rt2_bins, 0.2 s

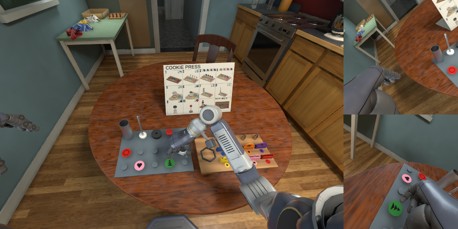R 380 -57 837, -18 1 -98, -2 100 1, 36, tips 15 12 124, 15 82 125, 6 43 74, -10 40 66, -22 39 59. L 322 370 1082, 0 0 -100, -100 0 0, 96, tips 15 12 123, 21 -106 124, 4 -106 125, -13 -107 122, -28 -104 102. Base. Camera 112 -5 1391, 68 -6 -73, -8 -100 0

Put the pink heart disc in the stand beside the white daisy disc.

0 129 169 125 128 155 128 159 128 128 128 128 128 128 128 128 128 128 128 128 128 128 128 128 128 128 128 128 128 0 128 128 128 128 128 128 128 128 128 128 128 128 128 128 128 128 128 128
